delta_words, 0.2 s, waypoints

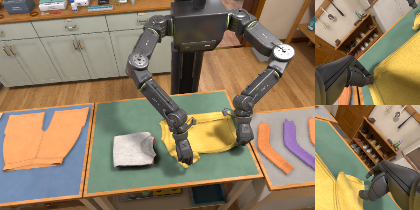R 94 851 400, 1 100 -3, 30 -3 -95, 22, tips 12 15 104, 13 63 105, 5 36 63, -8 34 55, -18 33 50. L 346 871 480, 1 100 -4, -9 4 100, 0, tips 12 -33 106, 14 -45 106, 6 -38 53, -8 -36 47, -18 -35 43. Base. Camera 1695, -3 77 64, 100 4 0

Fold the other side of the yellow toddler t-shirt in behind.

R down 3 away 1 cw 1 close 1t501500500i499499500m500501500r500500501l500500500 L right 0t503476490i505522490m500500500r500501500l500500501 B500500500
